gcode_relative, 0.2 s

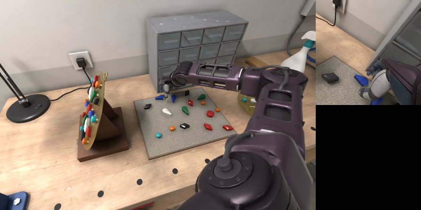R 481 -438 926, 9 19 -98, 90 -44 0, 24, tips 13 14 104, 13 64 105, 5 37 62, -9 34 55, -18 33 50. Base. Head -43 46. Camera 109 -59 1407, 51 -47 -72, -68 -73 0

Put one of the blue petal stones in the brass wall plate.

G91 G1 X6.4 Y-3.1 Z-1.6 A0.0 B0.0 C1.0 S23.5
